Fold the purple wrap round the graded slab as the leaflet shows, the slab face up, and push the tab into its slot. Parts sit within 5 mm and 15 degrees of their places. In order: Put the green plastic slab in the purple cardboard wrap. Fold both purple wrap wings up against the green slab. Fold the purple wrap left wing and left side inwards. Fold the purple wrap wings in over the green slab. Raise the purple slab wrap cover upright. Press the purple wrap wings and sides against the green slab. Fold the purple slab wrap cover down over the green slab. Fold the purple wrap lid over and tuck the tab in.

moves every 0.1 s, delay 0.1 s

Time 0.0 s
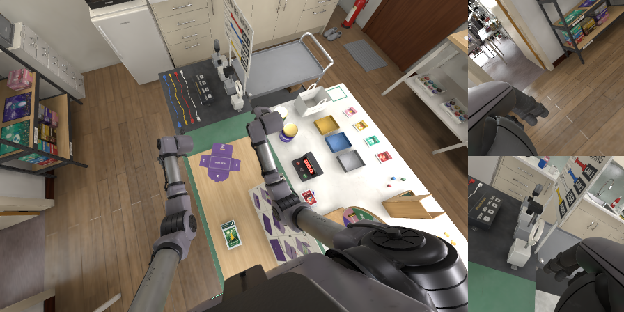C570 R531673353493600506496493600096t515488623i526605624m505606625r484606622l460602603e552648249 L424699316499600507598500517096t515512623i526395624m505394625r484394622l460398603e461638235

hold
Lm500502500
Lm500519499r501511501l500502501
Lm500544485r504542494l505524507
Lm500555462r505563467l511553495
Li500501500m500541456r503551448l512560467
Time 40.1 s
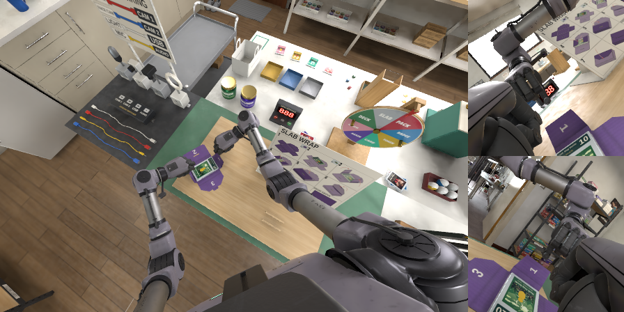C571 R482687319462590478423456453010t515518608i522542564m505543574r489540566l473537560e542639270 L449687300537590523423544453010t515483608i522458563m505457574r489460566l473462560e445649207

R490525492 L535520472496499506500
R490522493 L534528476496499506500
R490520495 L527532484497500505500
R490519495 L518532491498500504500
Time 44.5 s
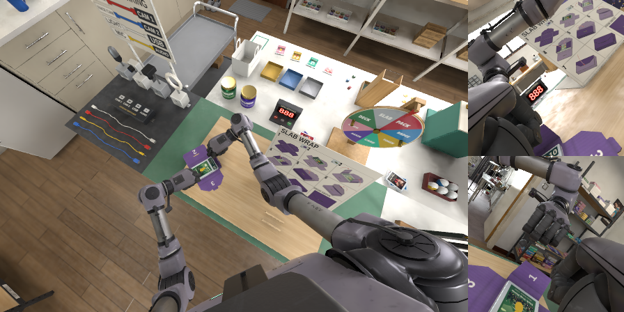C571 R475687315463590476424456452010t515518608i521540572m505545585r489540577l473538569e536639268 L456687285533592521422539451010t515483608i522458563m505457574r489460566l473462560e454652193

Ri500505510m500508510r500507510l499505509
Ri500506510m500509510r500508510l499506509
Ri500507510m500510509r499509510l499507508
Ri500508509m500511509r499510509l498508508
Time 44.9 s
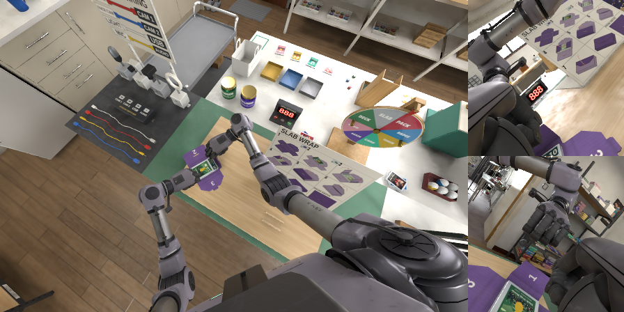C571 R475687315463590476424456452017t515518608i521546586m505554598r489547590l472543580e536639268 L456687285533592521422539451010t515483608i522458563m505457574r489460566l473462560e454652193

Ri501509509m500512508r499511508l498509507
Ri501510508m500513507r499512508l498510507
R500503500501500499500i501509507m500514506r499512507l498510506 L502503499
R497517502502500497500i500506506m500515505r499513506l498510505 L513517498498500503500
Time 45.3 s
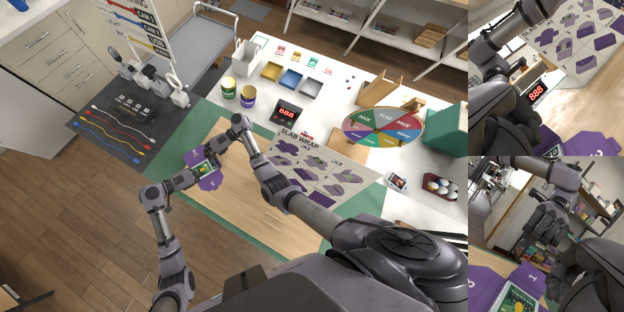C571 R475687315463590476424456452030t515518608i522557597m505568610r488561602l470554590e536639268 L456687285533592521422539451010t515483608i522458563m505457574r489460566l473462560e454652193

R493533504504500494500i500504505m500516504r499514505l498508504 L524532497497500505500
R494537502505500493500i500503505m500513503r499511504l499506504 L527538500497500505500
R494535498504500494500i500503504m500510503r499508504l499504503 L521537502497500504500
R495526497503500496500i500503504m500506503r500506503l499504503 L511528502
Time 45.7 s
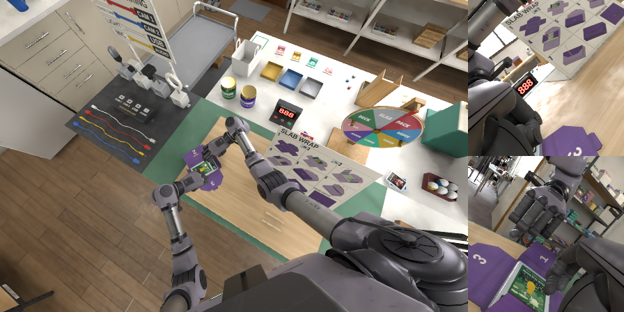C571 R473699316470593480421464450043t515518608i523564605m505588616r486577609l468565596e532636271 L464699284529594518420533450010t515483608i522458563m505457574r489460566l473462560e465652195

R496516498503500497500i500503504m500505503r500505503l499504503 L504519502
R495507498i500503504m500505503r500505503l499504503 L501510501
R495502497i500503504m500505503r500505503l499504503
R497499497499500501500i500503504m500506502r500505503l499504502 L501506499501500500500
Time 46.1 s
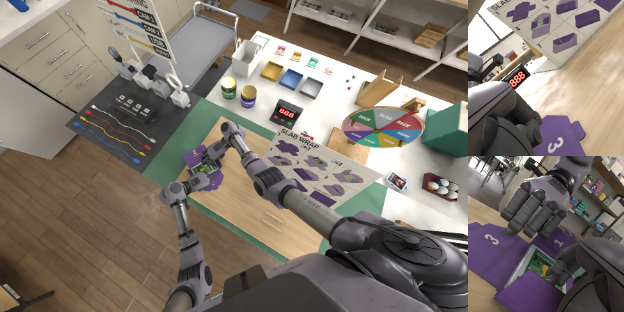C571 R471707315474595484420469449049t515517608i523568610m505596620r486584614l467570601e529633273 L467707285526595516419531449010t517482608i522458563m505457574r489460566l473462560e468651198

R497497497i500503504m500506502r500505503l499504502
R497496497498500503500i500504504m500506502r500505502l499505502
R496495497497500504500i500504503m500506501r500505502l499504502
R496496496497500504500i500505503m500506501r500506502l499505501
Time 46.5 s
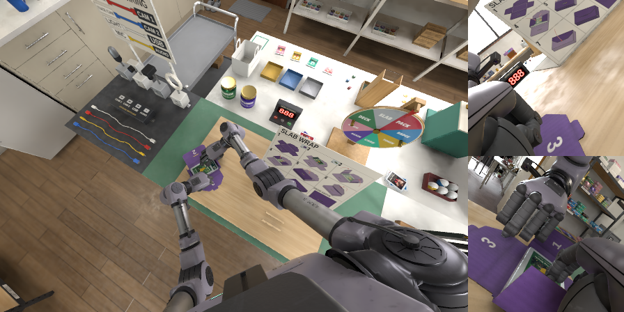C571 R470706315472594482420467449056t515517608i523572616m505604623r485591617l466576604e529633273 L467707285524596516419529449010t517482608i522458563m505457574r489460566l473462560e469651198

R495497495497500504500i500505503m500506501r500506501l499505501
R495499495498500504500i500504503m500506501r499506501l499505501
R495500496i500504502m500505500r499506501l499504501
R496501497499500501500i500505502r500505501l499504501
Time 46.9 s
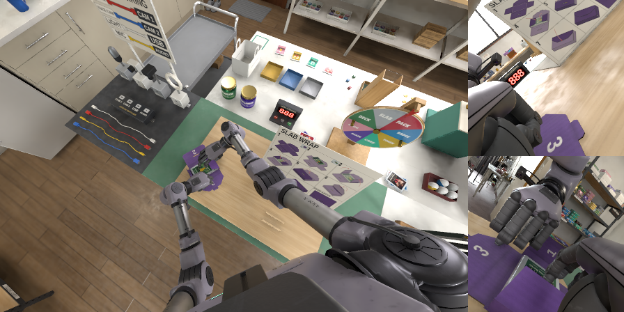C571 R468704313467592479422461451063t515517608i523578620m505612624r485599619l464583605e530633273 L467707285524596516419529449010t517482608i522458563m505457574r489460566l473462560e469651198

R497501497i500505502m500502500r500506500l499505500
Ri500505502r499506500l499505500
Ri500505502r499506500l499505500
Ri500505501r499505500l499504500
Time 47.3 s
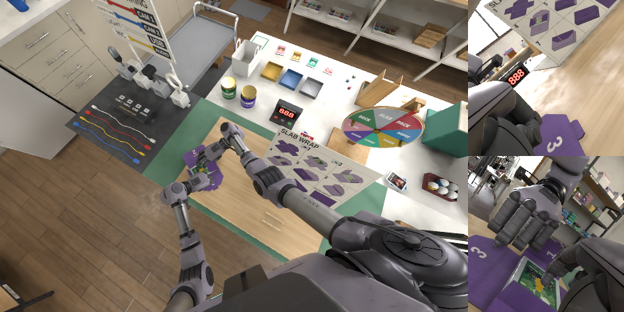C571 R466704312466591478423460451068t515517608i524584622m505615624r484607620l463589606e529633274 L467707285524596516419529449010t517482608i522458563m505457574r489460566l473462560e469651198

Ri500505501r500505499l499505499
R500500500i500505501l499505499
R503499502i500505501l499505499
R506499504i500505501l499504499 L501505499
R509498506i500505500l499505498 L501502499
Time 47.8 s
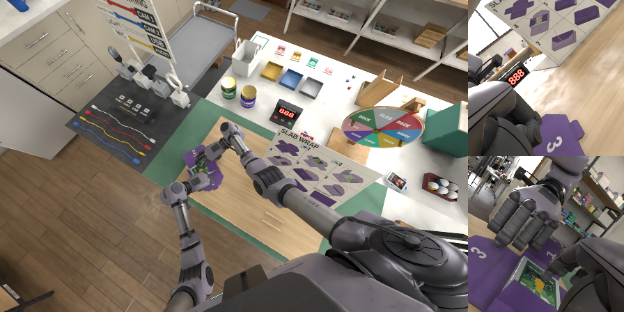C571 R467704313466591478423459451072t515517608i525593624m505615624r483614619l461597605e529633274 L467707285524596516419529449010t516482608i522458563m505457574r489460566l473462560e469651198

R511494507i501506500l499505498 L500496499
R513484508499500501500i501506499l499505498 L495483498502500496500
R515476509499500502500i501505499l499504498 L489470496503500495500
R514472509499500502500i500505499 L478463494503501495500
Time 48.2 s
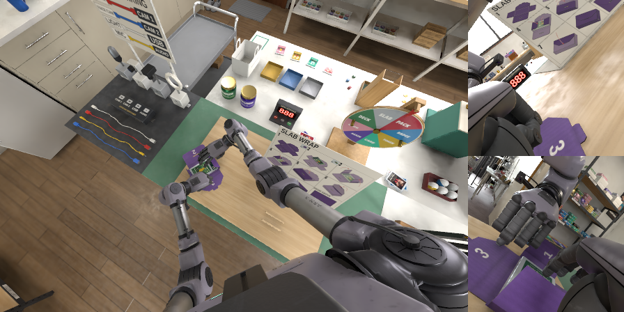C571 R471701316465591478423459451075t515518608i525600625m505615624r483614619l460604602e532634274 L466704285526595517420532449010t515482608i522458563m505457574r489460566l473462560e467651197

R513471508498500502500 L470462493503501494500
R510474507498500502500i500503500 L461467492504500493500
R507479505498500502500i500503500 L460475493504500493500
R504488502i500504499 L473486495
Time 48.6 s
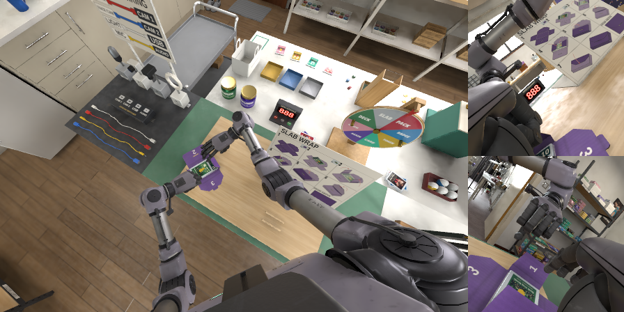C571 R477688319462590477424456452078t515518608i526606624m505615624r483614619l459606601e538637272 L455689282534592522422540451010t515483608i522458563m505457574r489460566l473462560e451652190

Ri501506498 L491495499
L500500500
hold
Ri499491503m500491501r501493503l501496503
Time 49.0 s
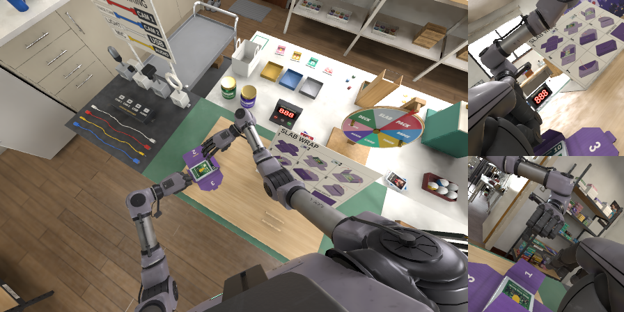C571 R478685320462589476425455453081t515518608i527612622m505615624r483614619l459606601e539637272 L448685281537590523424544452010t515483608i522458563m505457574r489460566l473462560e441651187

Rm500481503r502484504l503489506
Ri498481505m500480503r502481505l503485507
Ri498481504m500482502r502481503l503485506
Ri498481503m500481499r502481501l503484505
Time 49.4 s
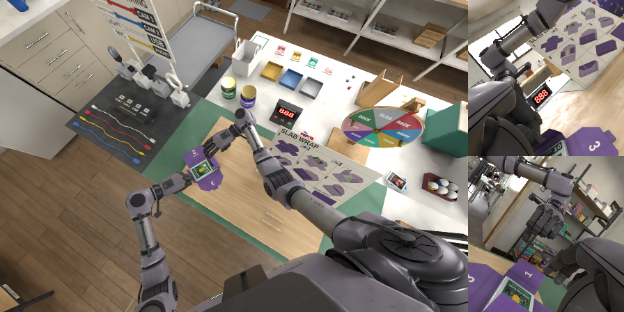C571 R478685320462589476425455453067t515518608i525601625m505598627r485599623l462596606e539637272 L448685281537590523424544452010t515483608i522458563m505457574r489460566l473462560e441651187

Ri498481501m500481498r502481500l503484503
Ri498481499m500481497r502481498l503484502
Ri498481498m500482495r502482497l503484501
Ri498481496m500483494r502482495l503484499
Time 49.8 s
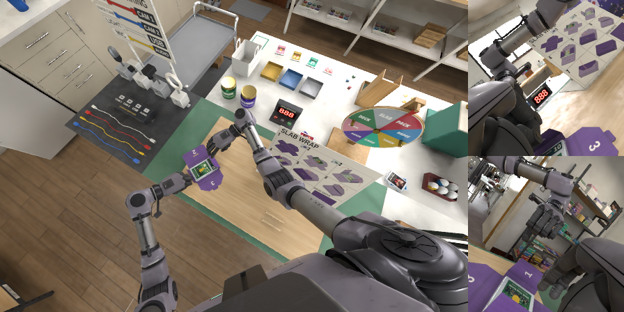C571 R478685320462589476425454453042t515518608i523575628m505575625r487575624l466575611e539637272 L448685281537590523424544452010t515483608i522458563m505457574r489460566l473462560e441651187

Ri498482495m500483492r501483494l503484498
Ri499482493m500484491r501483493l503484497
Ri499483492m500485490r501484491l503485495
Ri499486492m500487489r501485490l503485494
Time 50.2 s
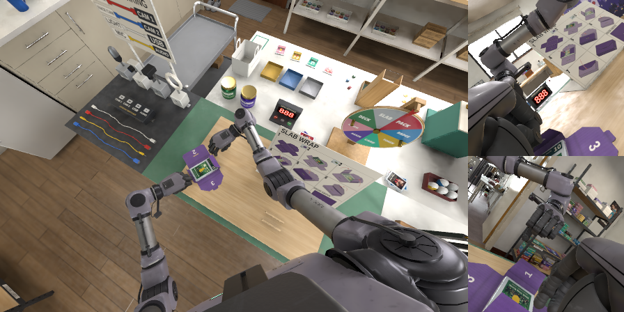C571 R478685320462589476425454453020t515518608i521551622m505553616r489553617l470555610e539637272 L448685281537590523424544452010t515483608i522458563m505457574r489460566l473462560e441651187

Ri499490493m500488488r501486489l503486493 L500499500
R500497500i500494494m500489488r501488488l503487492e500497500 L500497500e500497500
R500491500i500496495m500490487r501489487l502490493e500492500 L500492500e500492500
R500486500i500497495m500492486r501490487l501494494e500486500 L500486500e500485500
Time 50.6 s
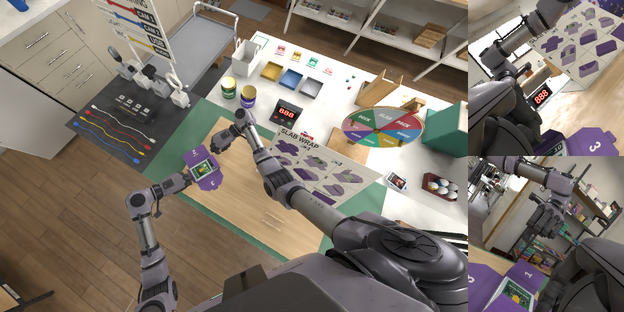C571 R478685320462589476425454453004t515518608i520536613m505536601r490534603l474536602e539637272 L448684281537590523424544452010t515483608i522458563m505457574r489460566l473462560e441650187

R500481500i500498495m500494487r500492487l501496495e500482500 L500481500e500481500
R500476500i500498495m500497490r500495490l500497496e500480499 L500476500e500479500
R500476500i500498495m500500492r500498492l500497495e500480499 L500476500e499479500
R500477500i500498494m500501494r500500494l500498496e500480499 L500477500e499480500
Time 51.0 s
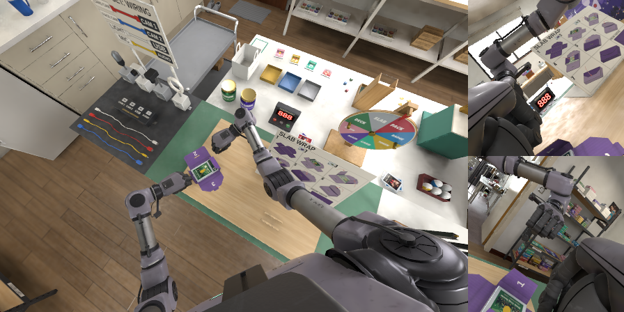C570 R483682319462589475425455452000t515518608i520533606m505528585r491523587l475529594e545635273 L454682280537590524424544451010t515483608i522458563m505457574r489460566l473462560e448649186

R500478500i500498494m500502495r500501495l500498496e500480500 L500478500e500480500
R500482500i500498494m500502495r500501495l500499496e500480500 L500482500e500480500
R500481500i500499494m500502495r500502495l500499496e500479500 L500481500e500480500
R500479500i500499494m500503495r500502495l500499496e500479500 L500479500e500479500
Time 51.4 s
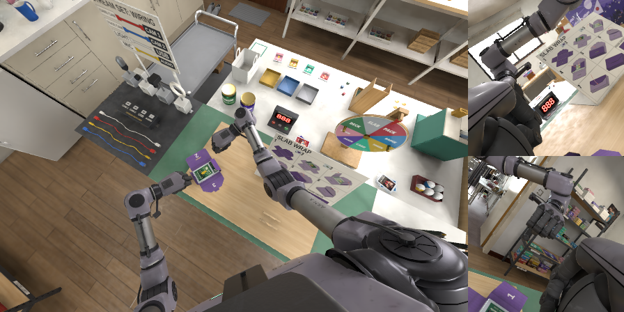C571 R482683316462589475425455452000t515518608i520530598m505530577r490523579l476526589e544637269 L452683277537590524425544451010t515483608i522458563m505457574r489460566l473462560e447650183

R500479500i500500495m500503495r500502495l500499495e500479500 L500479500e500479500
R500480500i500500495m500503496r500502495l500499495e500480500 L500480500e500480500
R500480500i500500495m500503496r500502495l500500495e500480500 L500480500e500480500
R500480500i500500494m500504496r500503495l500500495e500480500 L500481500e500480500
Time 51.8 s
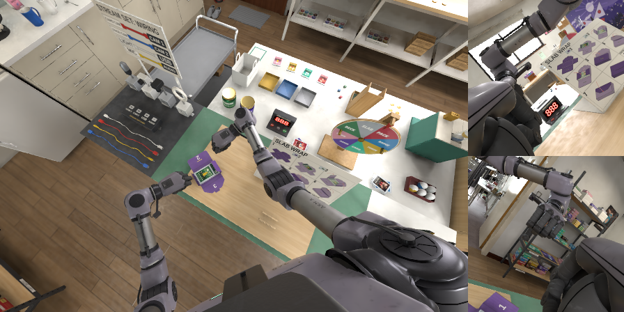C571 R480683319462589476425455452000t515518608i520529591m505533571r490526573l476525582e541637272 L450683280537590523424544452010t515483608i522458563m505457574r489460566l473462560e443650186

R500479500i500500495m500504496r500503496l500500495e500479500 L500479500e500479500
R500480500i500501495m500504496r500503496l500500495e500479500 L500480500e500479500
R500481500i500501495m500503497r500503496l500500495e500479500 L500481500e500480500
R500480500i500501495r500503496l500501495e500479500 L500480500e500480500
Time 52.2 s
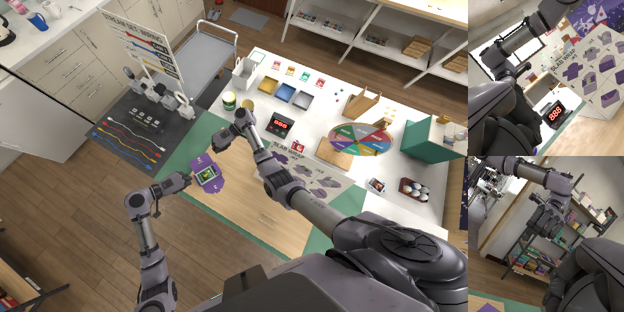C571 R481681315462589475425455451002t515518608i520530584m505538565r490530567l476525576e542635268 L451681276537590524425544451010t515483608i522458563m505457574r489460566l473462560e446648181

R500482500i500502495r500503496l500501496e500479501 L500482500e501480500
R500488500i500502495r500504497l500501496e500480502 L500488500e501481501
R500494500i500502495r500504497l500501496e500488501 L500494500e501489501
Ri500502495r500504497l500502496
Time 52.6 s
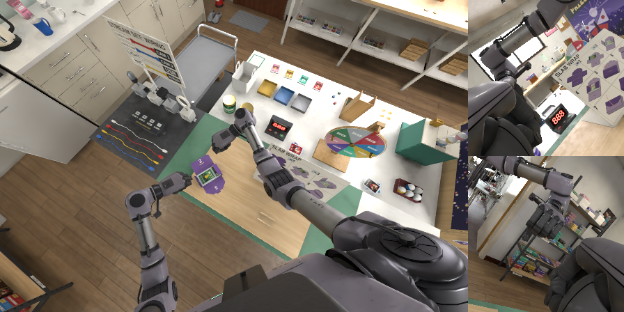C571 R476684318462589475425454452004t515518608i520532577m505540564r489534561l476526570e537636271 L446683279537590523424544452010t515483608i522458563m505457574r489460566l473462560e439649185

Ri500503496l500502496
Ri500503496l500502496
R500499500i500503496l500502496 L500499500
Ri500503496l499502496
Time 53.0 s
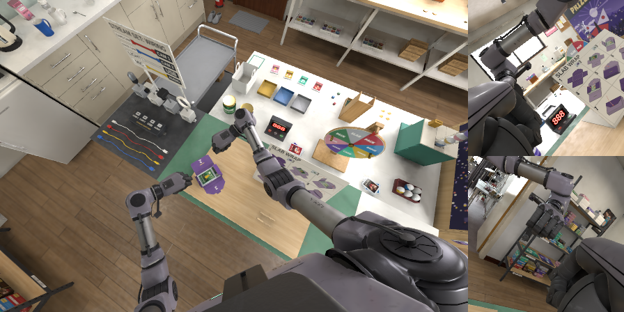C571 R479686318462589476425455452005t515518608i521535571m505540564r489538559l475528564e540638271 L448686279537590523424544452010t515483608i522458563m505457574r489460566l473462560e442652185

Ri500503496l499502496 B500499501
Ri500503496l499503496 B501497505
Ri500503497l499503497 B502493511
Ri500503498l499503497 B503489517
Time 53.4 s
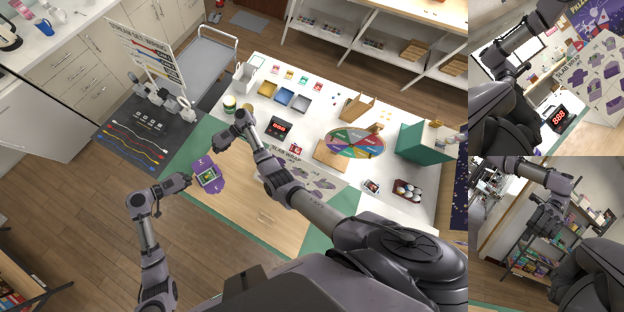C571 R478686318462589475425454452007t515518608i521539566m505540564r489538559l474531559e540638271 L448686279537590523424544452010t515483608i522458563m505457574r489460566l473462560e442652185

Rl499503497 B504486522
Rl499503497 B505483527
B506480532
B507476538
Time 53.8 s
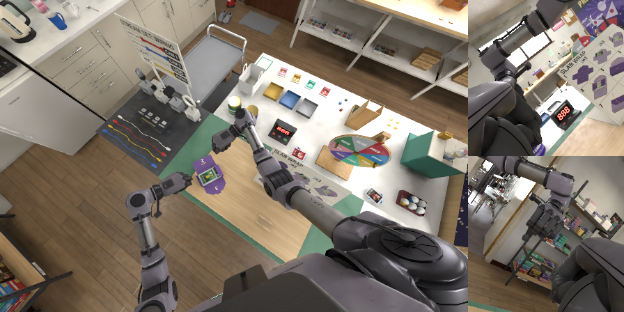C571 R477685317462589475425454452009t515518608i522542564m505540564r489538559l473536555e539637271 L447685278537590524425544451010t515483608i522458563m505457574r489460566l473462560e442651184

B508473543
B509470549
B510467553
B511464557
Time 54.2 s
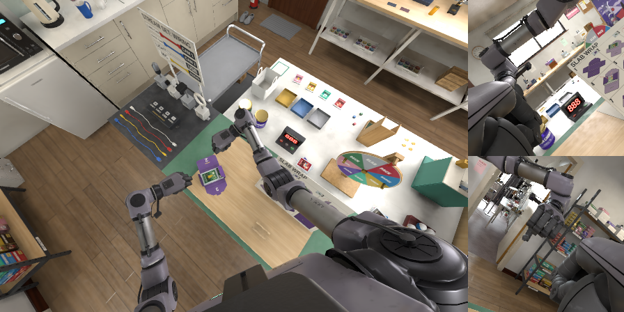C570 R475687315462589475426455451009t515518608i522542564m505540564r489538559l473536554e536639269 L445687276537590524425544450010t515483608i522458563m505457574r489460566l473462560e441653182

B512462560
B513460564
B514458568
B515456572
